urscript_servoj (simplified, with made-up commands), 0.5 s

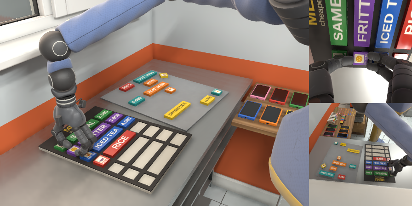R joints 44 86 -66 106 -70 -7 -27, 511 -677 25, -1 2 -100, -70 71 2, 32, tips 0 -28 158, 15 27 160, -15 27 160. Torso joints 788. Base. Camera 494 177 661, -26 -83 -49, -95 30 0
servoj([0.7723, 1.5096, -1.1436, 1.8467, -1.2258, -0.1220, -0.4755])
rq_move(201)
set_thumb([0.000, -0.028, 0.158])
set_index([0.015, 0.027, 0.160])
set_middle([-0.015, 0.027, 0.160])
set_torso([0.788])
set_base([0.000, 0.000, 0.0000])

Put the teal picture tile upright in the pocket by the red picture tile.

servoj([0.7801, 1.5556, -1.1262, 1.8906, -1.2512, -0.1003, -0.4233])
rq_move(191)
set_thumb([0.000, -0.031, 0.158])
set_index([0.015, 0.030, 0.160])
set_middle([-0.015, 0.030, 0.160])
set_base([0.000, 0.000, 0.0002])
